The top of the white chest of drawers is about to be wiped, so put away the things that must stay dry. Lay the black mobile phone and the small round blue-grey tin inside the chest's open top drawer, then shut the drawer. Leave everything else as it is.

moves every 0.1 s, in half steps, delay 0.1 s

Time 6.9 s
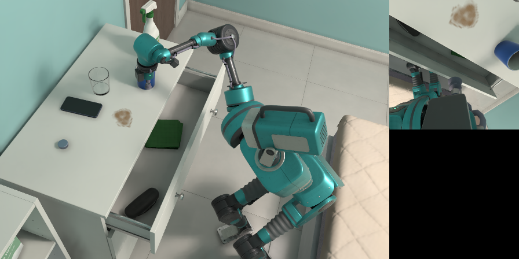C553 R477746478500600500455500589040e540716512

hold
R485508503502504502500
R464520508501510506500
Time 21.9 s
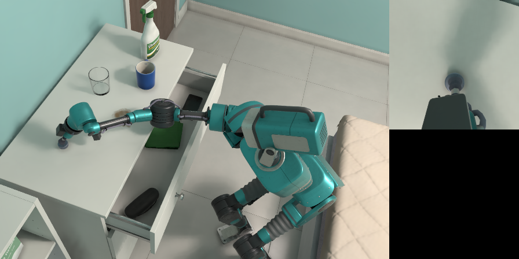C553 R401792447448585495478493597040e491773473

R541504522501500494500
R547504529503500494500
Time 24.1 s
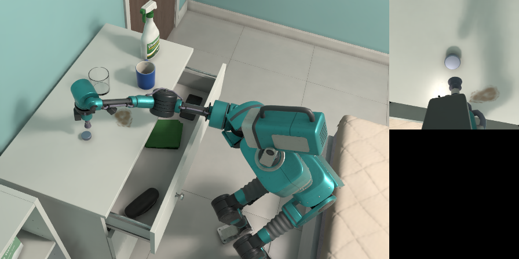C553 R423783458493600500476498597040e491765477

R489544496499500504500
R491540496499500504500
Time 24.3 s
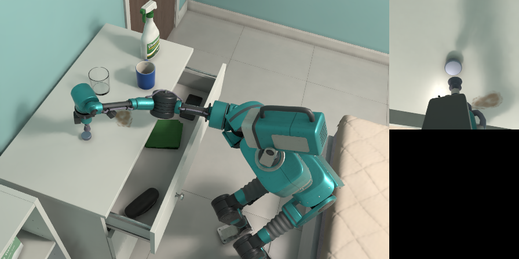C553 R422787457491600500476498597040e491768477

R493534497
R496524499
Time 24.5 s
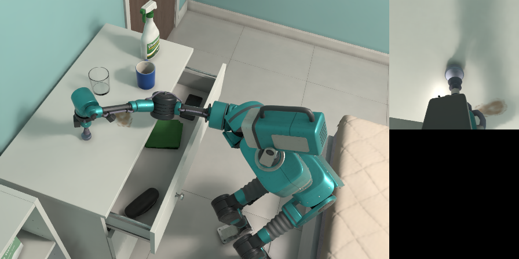C553 R421791457490599500476498597040e491770478

R498516500500500500460
R500508500
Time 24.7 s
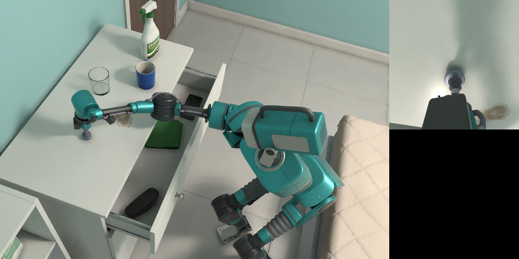C553 R421793457490599500476498597040e491771478

R500504500
hold
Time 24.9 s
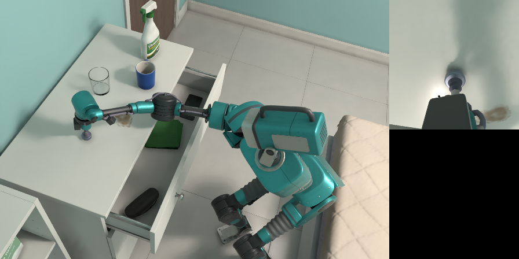C553 R421793457490599500476498597000e491771478

hold
R502490500
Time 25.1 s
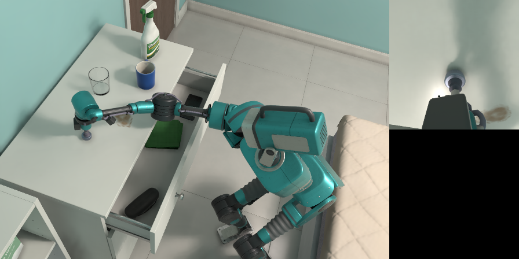C553 R421793457490599500476498597000e491771478

R504478501e503486507
R511462498
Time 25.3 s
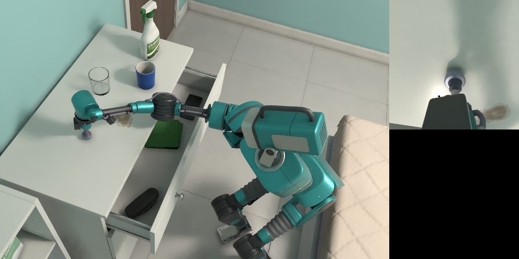C553 R421791457490599500476498597000e491770478

R517452497
R519456495e504480513
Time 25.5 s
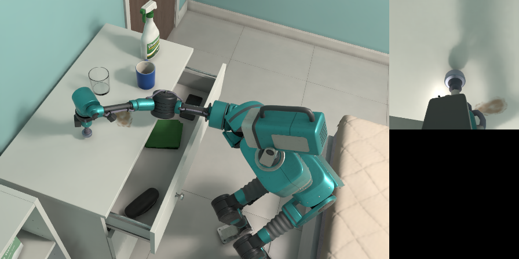C553 R423786457490599500476498597000e491768479

R519464495e503480515
R511480498e506488511
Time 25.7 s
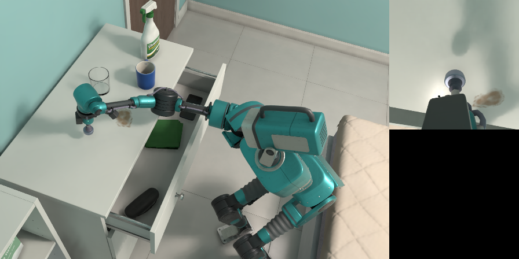C553 R425782456490599500476498597000e492766481

hold
hold
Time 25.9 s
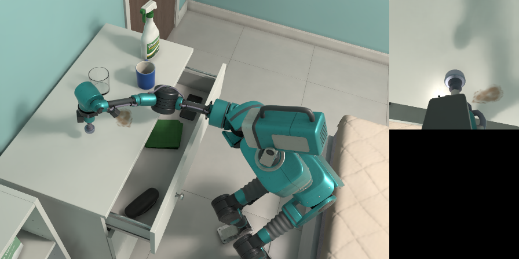C553 R426781456490599500476498597000e492765481

R500500498
hold
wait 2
